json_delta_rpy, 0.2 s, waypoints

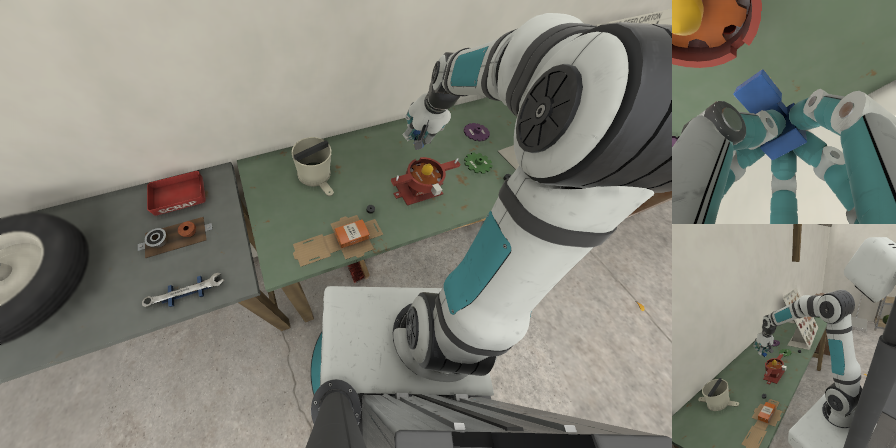R 622 -47 1042, 39 -2 -92, 89 26 37, 10, tips 0 -12 146, 19 -7 146, 8 11 145, -8 11 146, -18 -6 146. Base. Camera 6 188 1581, 48 1 -87, 2 -100 0

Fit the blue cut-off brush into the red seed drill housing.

{"arm": {"position": {"x": -0.9, "y": -24.2, "z": -19.9}, "rotation": {"roll": 0.3, "pitch": 17.1, "yaw": 4.1}, "grip": 0.04, "thumb": {"thumb_x": 0.0, "thumb_y": 23.0, "thumb_z": -16.0}, "index": {"index_x": -28.9, "index_y": 6.3, "index_z": -19.0}, "middle": {"middle_x": -7.1, "middle_y": -22.0, "middle_z": -15.0}, "ring": {"ring_x": 5.0, "ring_y": -22.0, "ring_z": -13.0}, "little": {"little_x": 29.0, "little_y": 6.0, "little_z": -20.0}}, "base": {"forward": -0.1, "left": 0.5, "turn_left": 0.0}}
